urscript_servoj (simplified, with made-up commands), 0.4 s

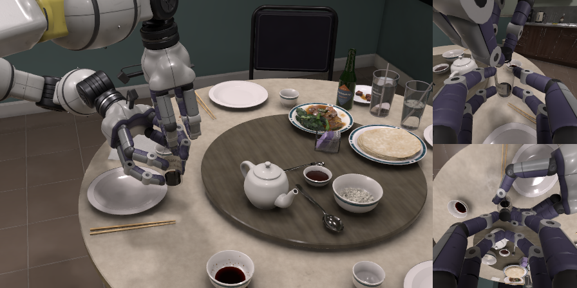R joints 128 5 -124 69 -51 78 129, 816 -48 1007, 14 -3 -99, -18 98 -6, 22, tips 28 -24 234, 29 24 234, -29 9 233, -29 -10 233. L joints 52 30 -51 114 -135 46 -73, 785 -53 913, 57 -76 -30, -80 -60 0, 38, tips 30 30 233, 29 -33 234, -29 -33 234, -29 32 233. Torso joints 469. Camera 776 -1160 1683, 10 84 -54, 99 -12 0
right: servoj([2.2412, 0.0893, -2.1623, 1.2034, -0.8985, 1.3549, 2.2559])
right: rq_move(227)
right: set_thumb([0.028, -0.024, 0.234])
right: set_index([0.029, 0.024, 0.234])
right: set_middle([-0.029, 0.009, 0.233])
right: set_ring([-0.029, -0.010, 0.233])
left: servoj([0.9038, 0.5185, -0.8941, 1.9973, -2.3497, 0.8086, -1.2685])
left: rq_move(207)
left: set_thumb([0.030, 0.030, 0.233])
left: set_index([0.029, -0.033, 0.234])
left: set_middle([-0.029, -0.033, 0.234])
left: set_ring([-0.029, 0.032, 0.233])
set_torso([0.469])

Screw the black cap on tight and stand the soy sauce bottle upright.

right: servoj([2.2408, 0.0883, -2.1639, 1.2029, -0.8984, 1.3543, 2.2629])
right: rq_move(246)
right: set_thumb([0.029, -0.004, 0.226])
right: set_index([0.027, -0.005, 0.222])
right: set_middle([-0.029, -0.018, 0.220])
right: set_ring([-0.029, 0.016, 0.220])
left: servoj([0.8992, 0.5153, -0.8912, 2.0021, -2.3681, 0.8151, -1.2562])
left: rq_move(226)
left: set_thumb([0.029, 0.014, 0.227])
left: set_index([0.029, -0.003, 0.223])
left: set_middle([-0.029, -0.003, 0.223])
left: set_ring([-0.029, 0.004, 0.223])
